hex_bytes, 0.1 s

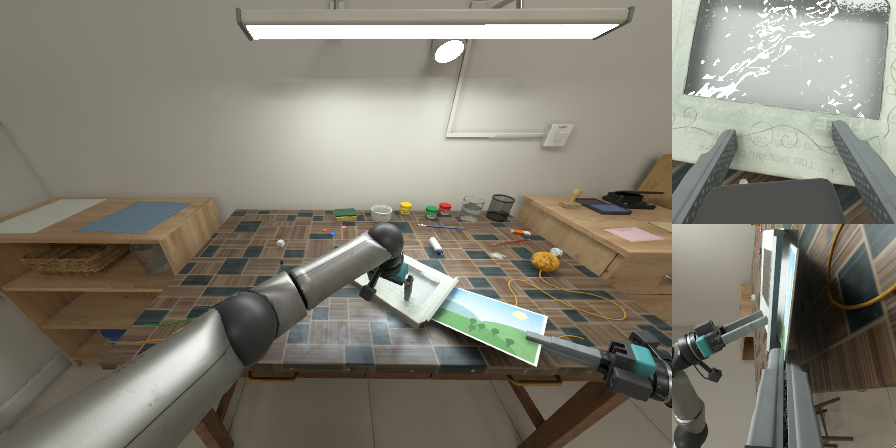R 397 426 275, -77 23 60, 16 97 -17, 0. L 143 443 427, 23 91 36, 84 0 -54, 80. Camera 480, 0 50 87, 100 0 0

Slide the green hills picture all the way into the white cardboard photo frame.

8117F7871800800800FFF7FF806807800800800000
